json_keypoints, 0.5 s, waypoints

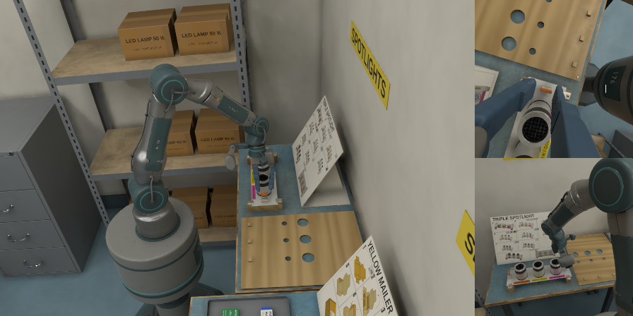R 435 77 110, -3 -29 -96, -100 6 1, 33. Base. Camera 389 -1159 1183, -2 80 -60, 99 -5 -10
{"arm": {"points": [438.8, 112.2, 224.6, 461.5, 75.5, 109.6, 409.0, 78.5, 110.3]}, "base": [0.0, 0.0, 0.000]}

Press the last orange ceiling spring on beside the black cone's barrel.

{"arm": {"points": [403.1, 114.8, 308.6, 446.0, 76.9, 193.2, 352.7, 82.3, 194.6]}}
